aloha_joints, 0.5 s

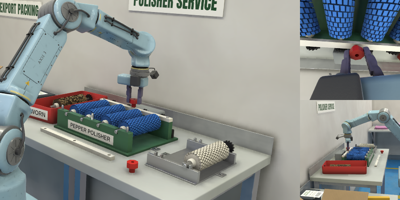R joints -25 37 -32 80 -3 81 131, 627 58 102, 1 0 -100, -29 96 0, 30. Torso joints 428. Camera -361 -811 404, 75 62 -22, 65 -76 7
[-0.437, 0.641, -0.563, 1.400, -0.046, 1.408, 2.279, 0.42, 0.428]

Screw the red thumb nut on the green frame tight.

[-0.437, 0.641, -0.564, 1.399, -0.046, 1.409, 2.284, 0.63, 0.428]
